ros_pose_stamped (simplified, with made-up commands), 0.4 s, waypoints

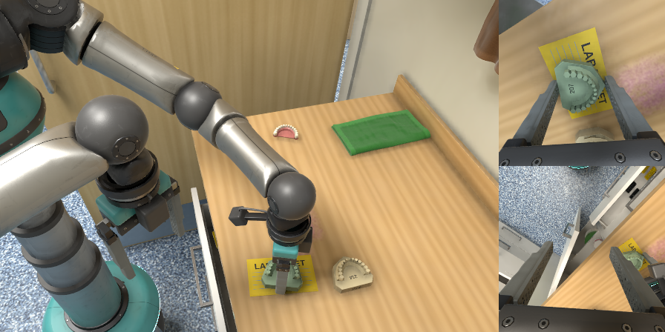R 397 59 203, 0 0 -100, 0 100 0, 80. L 504 236 21, -1 1 -100, -55 83 1, 63. Camera 693 -71 700, -45 51 -74, 75 66 0
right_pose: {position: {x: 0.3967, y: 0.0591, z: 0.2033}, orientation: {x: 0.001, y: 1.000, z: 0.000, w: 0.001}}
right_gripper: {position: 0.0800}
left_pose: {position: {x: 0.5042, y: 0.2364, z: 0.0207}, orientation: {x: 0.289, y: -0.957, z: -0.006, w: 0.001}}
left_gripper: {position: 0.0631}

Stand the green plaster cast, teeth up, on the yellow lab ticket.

right_pose: {position: {x: 0.3966, y: 0.0591, z: 0.2033}, orientation: {x: 0.001, y: 1.000, z: 0.000, w: 0.001}}
left_pose: {position: {x: 0.5042, y: 0.2365, z: 0.0189}, orientation: {x: 0.281, y: -0.960, z: -0.005, w: 0.000}}
left_gripper: {position: 0.0531}
